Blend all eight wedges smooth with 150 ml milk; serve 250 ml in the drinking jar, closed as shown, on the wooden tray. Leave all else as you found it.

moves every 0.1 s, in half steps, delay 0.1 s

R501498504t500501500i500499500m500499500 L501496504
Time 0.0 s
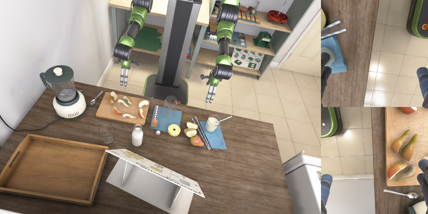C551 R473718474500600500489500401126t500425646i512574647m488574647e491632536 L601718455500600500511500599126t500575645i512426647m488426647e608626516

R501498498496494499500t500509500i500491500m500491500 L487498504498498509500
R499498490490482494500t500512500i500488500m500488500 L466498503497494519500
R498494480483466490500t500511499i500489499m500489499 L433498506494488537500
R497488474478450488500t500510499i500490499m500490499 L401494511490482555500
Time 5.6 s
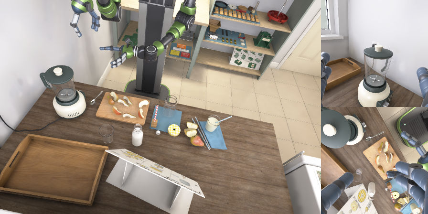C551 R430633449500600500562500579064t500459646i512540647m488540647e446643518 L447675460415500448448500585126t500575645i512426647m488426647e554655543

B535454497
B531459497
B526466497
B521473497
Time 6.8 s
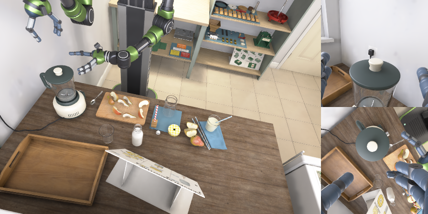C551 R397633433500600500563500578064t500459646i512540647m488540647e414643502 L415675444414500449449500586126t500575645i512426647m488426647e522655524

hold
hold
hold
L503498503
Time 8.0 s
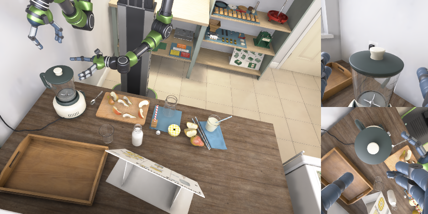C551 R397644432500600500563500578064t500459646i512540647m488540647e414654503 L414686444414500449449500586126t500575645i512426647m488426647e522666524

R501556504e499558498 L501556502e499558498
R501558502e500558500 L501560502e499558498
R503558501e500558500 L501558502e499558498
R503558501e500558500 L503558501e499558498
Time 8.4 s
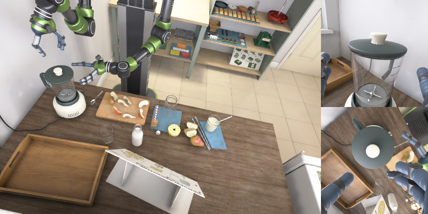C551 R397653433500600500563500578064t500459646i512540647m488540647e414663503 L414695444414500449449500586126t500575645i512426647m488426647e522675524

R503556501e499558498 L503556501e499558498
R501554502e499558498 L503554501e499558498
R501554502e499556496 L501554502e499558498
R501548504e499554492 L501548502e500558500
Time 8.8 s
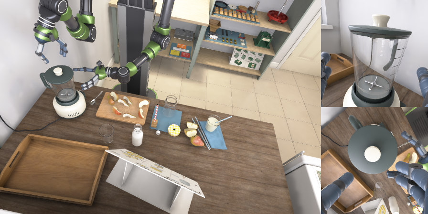C551 R397662432500600500563500578064t500459646i512540647m488540647e414672503 L414704444414500449449500586126t500575645i512426647m488426647e522684524

R501536504e499544490 L501536502e500550500
hold
hold
hold
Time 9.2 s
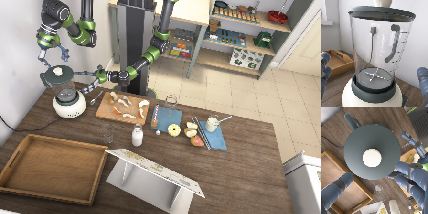C551 R397668433500600500563500578064t500459646i512540647m488540647e414678501 L414710444414500449449500586126t500575645i512426647m488426647e522690524

hold
R495514504 L480504496
R489530506t500504500i500496500m500496500 L457506491
R485546507t500509499i500493499m500493499 L437506481
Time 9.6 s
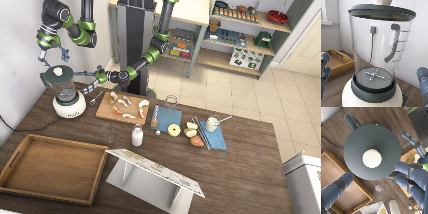C551 R396669433500600500563500578063t500460646i512539647m488539647e413679503 L412710443414500449449500586126t500575645i512426647m488426647e521690523

R484552508t500503500i500497500m500497500 L426506474
R487552506t500511498i500491498m500491498 L424504468
R492550507t500498500i500501500m500501500 L425500464
R497544505 L434498465
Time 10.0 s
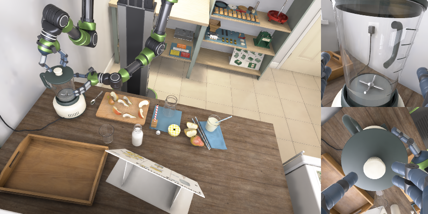C551 R394677433500600500563500578047t500468645i512532646m488532646e413682508 L400711438414500449449500586126t500575645i512426647m488426647e512688514

R501538504 L444498470
R501524504 L464498480
hold
hold
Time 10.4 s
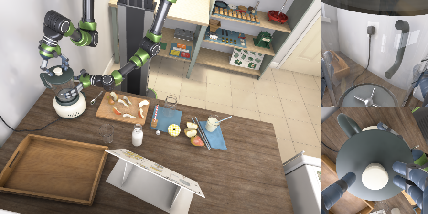C551 R394682434500600500563500578055t500463645i512536647m488536647e413683512 L393711434414500449449500586126t500575645i512426647m488426647e507686509

R503500501t500504500i500496500m500496500 L500498500t500496500i500504500m500504500
Rt500505500i500495500m500495500 Lt500495500i500505500m500505500
Rt500505500i500495500m500495500 Lt500495500i500505500m500505500
Rt500505500i500495500m500495500 Lt500495500i500505500m500504500
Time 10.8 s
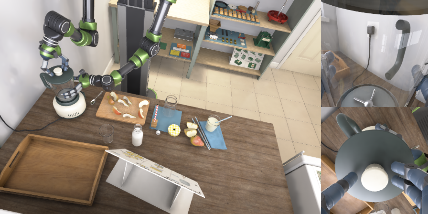C551 R394683434500600500563500578047t500467645i512532647m488532647e413683512 L393711434414500449449500586122t500570646i512431647m488431647e506685508

Rt500505500i500495500m500495500 Lt500495500i500505500m500505500
Rt500505500i500495500m500495500 Lt500496500i500499500m500504500
Rt500505500i500495500m500495500 Lt500496500i500498500m500504500
Rt500505500i500495500m500495500 Lt500496500m500504500
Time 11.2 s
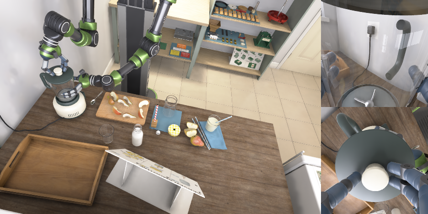C551 R394683434500600500563500578036t500473645i512526647m488526647e413683512 L393711434414500449449500586113t500564646i512432646m488436647e506685508

Rt500505500i500495500m500495500 Lt500496500m500499500
Rt500505500i500495500m500495500 Lt500500499i500501500m500501500
Rt500499500i500495500m500498500 Lt500486502i500513503m500513502
Ri500498500m500500499 Lt500470501i500525504m500526502
Rt500514495i500491497m500489497 Lt500459498i500533503m500534501
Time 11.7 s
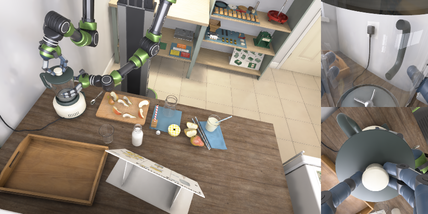C551 R394683434500600500563500578029t500475646i512521647m488523647e413683512 L393711434414500449449500586108t500561646i512434647m488437647e506685508

Rt500527489i500481493m500480493
Rt500526489i500481492m500480493 Lt500459497i500533502m500536500
Ri500481492m500480492
Rt500524489i500480492m500479492
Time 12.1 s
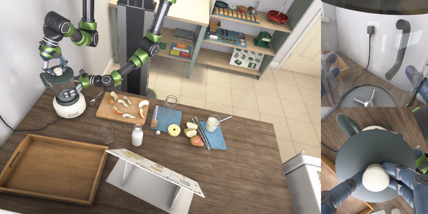C551 R394683434500600500563500578024t500479644i512519646m488521646e413683512 L393711434414500449449500586105t500559646i512435647m488438647e506685508

Rt500525489
Rm500479492
Ri500480492m500478492
Rt500526488i500479492
Rt500527487i500479491m500477491
Ri500478491
Rt500528487m500476491
R503494501t500528486i500477490m500476490 L503498501
Rt500529486m500475490
Ri500476490
Rt500530485m500474489 L503500501
Ri500475489
Rt500531484m500473489
Rt500532483i500474488m500472488
R501488504
R501478504
R501468504
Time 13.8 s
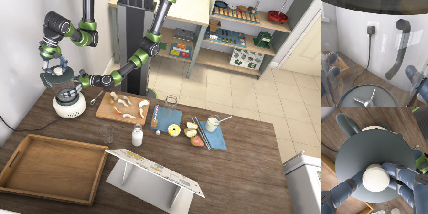C551 R394682433500600500563500578023t500480644i512519646m488521646e413683512 L393711434414500449449501586105t500559646i512435647m488438647e506685508

R503466503 L503498501
R499460509
R493450523
R481454552500502500500 Lt500479501i500516503m500518502
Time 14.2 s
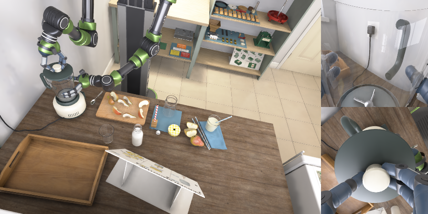C551 R393676435500600500563500578023t500480644i512519646m488521646e413681508 L393711434414500449449500586105t500559646i512435647m488438647e506685508

R467472593 Lt500499500i500500501m500500501
R457502626500506500500 Lt500501500i500499500m500498500
R456526647500508500500 Lt500502500i500498500m500497500
R461552650500510500500t500531485 L511498509t500502500i500497500m500497500
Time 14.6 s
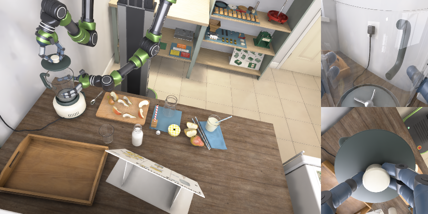C551 R388674447500600499564500577023t500480644i512519646m488521646e411683513 L393711433414500449449500586110t500562645i512433647m488436647e506685508

R473578642502510499500 L530498520t500510500i500494500m500493500
R488604624 L555498532t500513500i500494500m500492500
R505626606503502501500 L581498547t500510500i500497500
R518634587501496502500 L597500552493500498500t500489500i500510500m500511500
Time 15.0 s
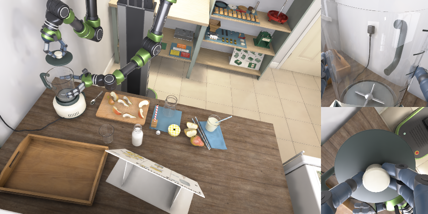C551 R384689470501600500568500574023t500480644i512519646m488521646e417690544 L399711437414500449449500586126t500575645i512426647m488427647e511687513

R527632569501492502500 L610502554480500492500t500487500i500512500m500512500
R530616551500490500500 L609506544458502482500t500489500i500511500m500511500
R526592536500490500500 L606512528434506473500t500489499i500510499m500510499
R520562523 L597518512414510463500t500488500i500511500m500511500
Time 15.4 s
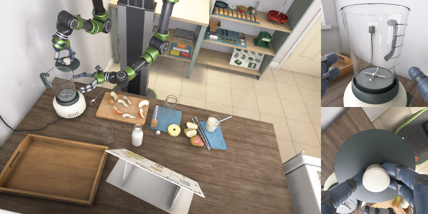C551 R387706479500600500565500576023t500480644i512519646m488521646e423689563 L414712444414499449450514585105t500561646i512439647m488440647e521690523

R512536511 L588520498404514458500t500488500i500511500m500511500
L579522491400518453500t500488500i500512500m500512500
L575522484400522451500t500488500i500511500m500512500
R501500504 L570522481401526448500t500488500i500512500m500512500
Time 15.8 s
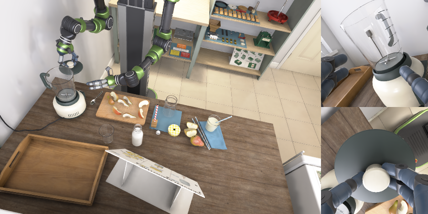C551 R389712481500600500563500577023t500480644i512519646m488521646e426688570 L429715444409495460468569565071t500544645i512455647m488456647e526691530

L568522478403528448500t500488500i500512500m500512500
L566522476407532446500t500495500i500511500m500505500
L565522474408536444500t500496500i500505500m500505500
L565520472412542443500t500499500i500501500m500501500
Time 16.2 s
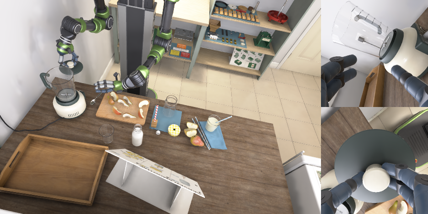C551 R389712481500600500563500577023t500480644i512519646m488521646e426688571 L439719441403505476500597523051t500534646i512467647m488466647e526691529

L565522472413546440500t500491498i500505499m500507499
L564520471417548439500t500499500i500502500m500502500
Rt500530485m500471487 L565522472422552435500t500492499i500507499m500506499
L565520472426556434500t500503501i500499500m500499500
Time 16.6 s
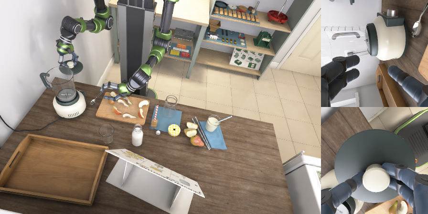C551 R389712481500600500563500577023t500480644i512519646m488521646e426688571 L449723437405530493531592474042t500529645i512470646m488470646e526690526

L564522471431558430500i500499500
L564522471435562429500
L565524472440564425500
L565522472443566424500
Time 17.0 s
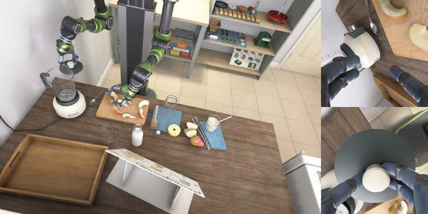C551 R389712481500600500563500577023t500480644i512519646m488521646e426688571 L458727433419559504544564437045t500532646i512470646m488469646e524690523

L565522472449566422500
L565520474455568420500
L563518475461566420500
L560518478466562423500
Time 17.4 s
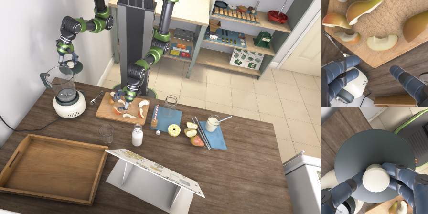C551 R389712481500600500563500577023t500480644i512519646m488521646e426688571 L470732428458590507532522408045t500532646i512470646m488469646e522690519

L553516481472556429500
L542510486479546442500
L532506489485534454500
L522504495492522469500
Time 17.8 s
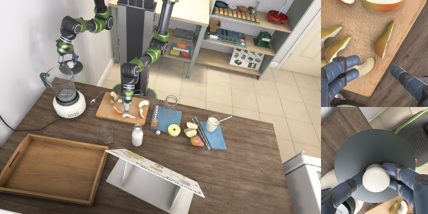C551 R389712481500600500563500577023t500480644i512519646m488521646e426688571 L478735425492600502510502400045t500532646i512470646m488469646e520689518

hold
L506500500498506492500
hold
hold
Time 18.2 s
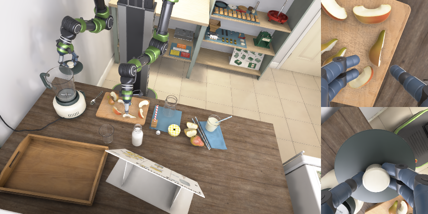C551 R389712481500600500563500577023t500480644i512519646m488521646e426688571 L480735425500600500504500400045t500532646i512470646m488469646e520689518

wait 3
R500500500 L501500502
R500502500 L499500503
hold
hold
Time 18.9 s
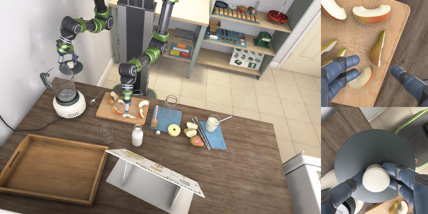C551 R389713481500600500563500577023t500480644i512519646m488521646e426688571 L480735425500600500504500400045t500532646i512470646m488469646e520689518

hold
L501518502
L501540502t500496500i500504500m500504500
L501560502t500495500
L501570504t500495500i500505500m500504500
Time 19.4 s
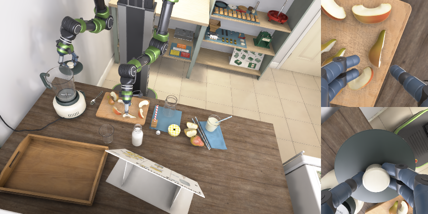C551 R389713481500600500563500577023t500480644i512519646m488521646e426688571 L480738425500600500504500400042t500530646i512471646m488471646e520689518

R501498502 L501566502t500495500i500504500m500504500
L501556502t500495500i500504500m500504500
L501536502t500495500i500504500m500504500
Lt500495500i500504500m500504500
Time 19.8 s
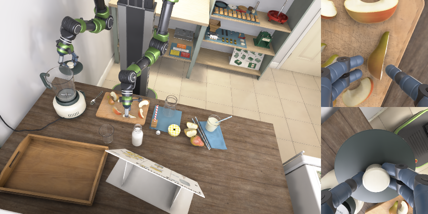C551 R389713481500600500563500577023t500480644i512519646m488521646e426688571 L480748425500600500504500400032t500525646i512476646m488475646e520689518

Rt500529486m500470486 Lt500495500i500504500m500504500
Lt500495500i500504500m500504500
Lt500499500i500504500m500504500
Li500504500m500499500
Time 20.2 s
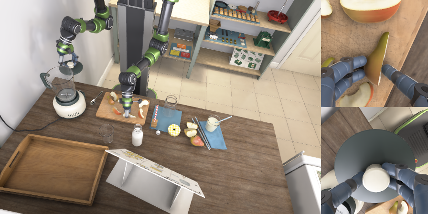C551 R389713481500600500563500577023t500480644i512519646m488521646e426688571 L480750425500600500504500400022t500519646i512480646m488479646e520689518

Lt500495498i500502499m500502499
Lt500490496i500504498m500505498
Lt500486495i500508497m500510497
Li500509497
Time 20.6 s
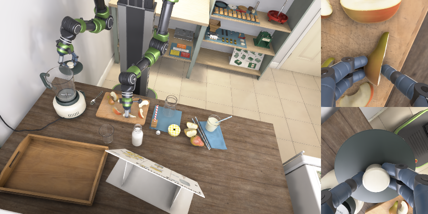C551 R389713481500600500563500577023t500480644i512519646m488521646e426688571 L480750425500600500504500400019t500517645i512481646m488479646e520689518

Lm500510497
Li500510497
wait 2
L503478501
L498452501
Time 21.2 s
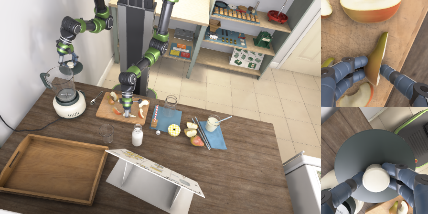C551 R389713481500600500563500577023t500480644i512519646m488521646e426688571 L480750425500600500504500400018t500516645i512482646m488480646e520689518

L484418501500504500500
L463394502502508499500
L432378504504512499500
L407370505504516499500
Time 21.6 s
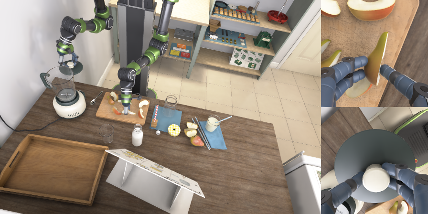C551 R389713481500600500563500577023t500480644i512519646m488521646e426688571 L477738425500600500502500400018t500516645i512482646m488480646e518689516

L387368508504520499500
L377370509504522499500
L371374511504522499500
L367378512504522499500
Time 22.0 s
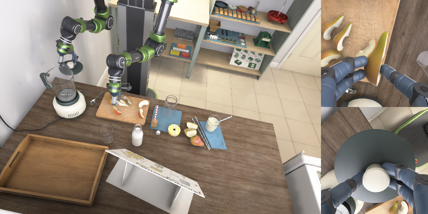C551 R389713481500600500563500577023t500480644i512519646m488521646e426688571 L462721425501600501493501400018t500516645i512482646m488480646e512687510

L365380513504520499500
L363382513504520499500
L360384517502520499500
L359386519500520500500
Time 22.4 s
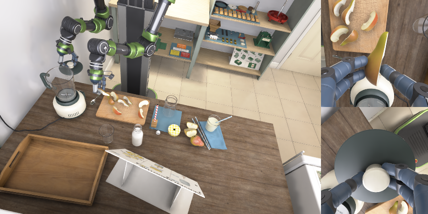C551 R389713481500600500563500577023t500480644i512519646m488521646e426688571 L438700427502600503481504402018t500516645i512482646m488480646e493678498

L356392524500522500500
L353400525499522503500
L346414532497522503500
L346434532496522506500
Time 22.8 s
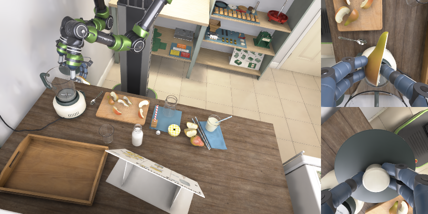C551 R388713481500600500563500577023t500480644i512519646m488521646e426688571 L418686429503600503471504404018t500516645i512482646m488480646e481669493

L365478532496518506500
L395524526496514506500
L436566517497510505500
L469586508t500493498i500507498m500508498
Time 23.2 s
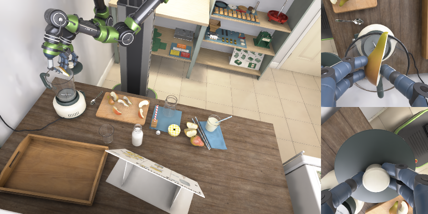C551 R388713481500600500563500577023t500480644i512519646m488521646e426688571 L395681434502600500461501408018t500516645i512482646m488480646e468659493

L493586504t500498499i500503499m500503499
L501572502t500501500i500499500m500499500
Rt500529487m500470485 L503548503t500502500i500498500m500498500
Lt500502500i500496500m500496500
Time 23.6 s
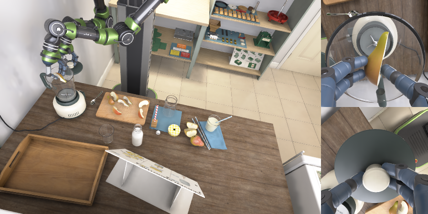C551 R389713481500600500563500577023t500480644i512519646m488521646e426688571 L392693434501600500459500409021t500518645i512481646m488479646e470662495

Lt500503500i500496500m500496500
L503498501t500510500i500492500m500493500
L503476501t500510500m500495500
L504450501t500505500i500497500m500499500
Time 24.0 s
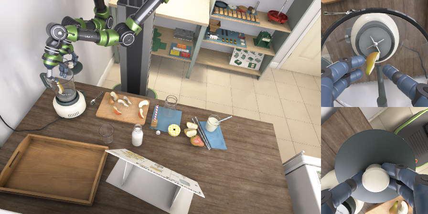C551 R388713481500600500563500577023t500479644i512519646m488520646e426687571 L392695435500600500459500409030t500522645i512476646m488474646e470662495

L513418502500496500500t500510500i500491500m500493500
L528402503499490498500t500517500i500484500m500484500
L573426510501470497500t500523500i500477500m500477500
L616472519501450496500t500520500i500479500m500479500
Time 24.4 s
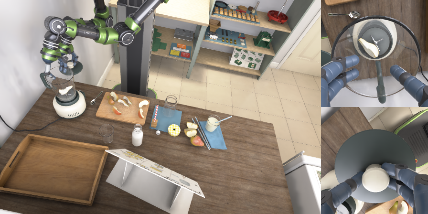C551 R388713481500600500563500577023t500479644i512519646m488520646e426687571 L394684435500600500462500408060t500540645i512462647m488462647e469660494

L647532530501436496500
L652576539501432496500
L645610545501436497500i500498500
L635628552503440497500
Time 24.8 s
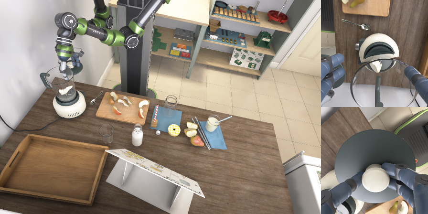C551 R388713481500600500563500577023t500479644i512519646m488520646e426688571 L412686438501600500488500401092t500555645i512446647m488446647e477669498

L628638557501444497500
L621640559501446497500
L617642562500450500500
L614638564498452501500
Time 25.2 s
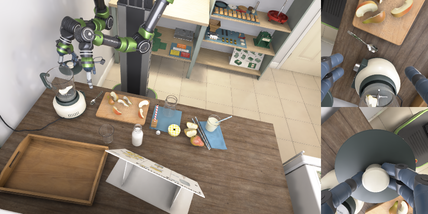C551 R388713481500600500563500577023t500479644i512519646m488520646e426688571 L431706446502600502519501402093t500556645i512445647m488445647e494681508

L606628560496458501500
L593612554496464501500
L573588543498472501500
L553564533498480501500
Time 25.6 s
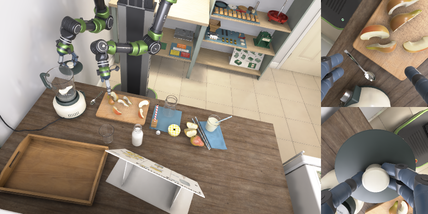C551 R389713481500600500563500577023t500479644i512519646m488520646e426688571 L449729456500600501544500410093t500556645i512445647m488445647e513689521

L532538519
hold
L508506504
hold
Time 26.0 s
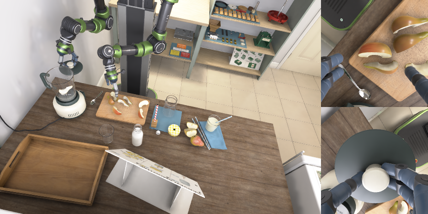C551 R389713481500600500563500577023t500479644i512519646m488520646e426688571 L454735459500600500550500413093t500556645i512445647m488445647e516690523

hold
hold
L503518503
L504538505t500495500i500504500m500504500
L504558505500498500500i500505500m500505500
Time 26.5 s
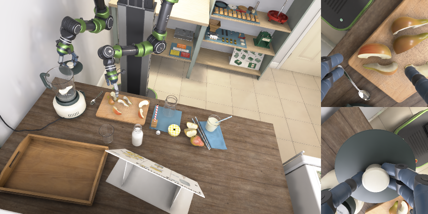C551 R389713481500600500563500577023t500479644i512519646m488520646e426688571 L455736459500600500550500413093t500555645i512445647m488445647e517690524

L504566505t500495500i500505500m500505500
L503564503t500495500i500505500m500505500
L503556501t500495500i500505500m500505500
L501536502t500495500i500505500m500505500
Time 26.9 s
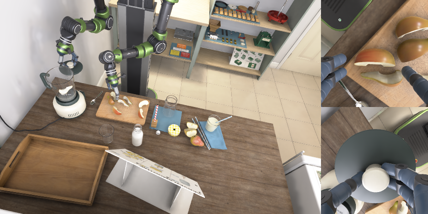C551 R389713481500600500563500577023t500479644i512519646m488520646e426688571 L455746460500600500550500414080t500549645i512451647m488451646e517690524

L501520502t500495500i500505500m500505500
Lt500495500i500505500m500505500
Lt500495500i500505500m500505500
Lt500500501i500505500m500501500
